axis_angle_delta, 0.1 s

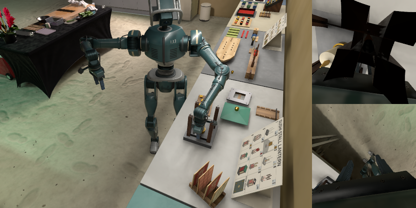R 401 -388 324, -1 0 -100, -70 -71 0, 66. L 557 243 68, -7 7 -100, 94 -34 -9, 21. Base. Camera 1419 89 1086, -74 -9 -66, -9 100 -4

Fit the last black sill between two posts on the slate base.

right position: 0.0 0.0 0.0
left position: -0.1 0.0 3.9; rotation: 0.64 0.33 -0.69 0.4
base: 0.0 0.0 0.0
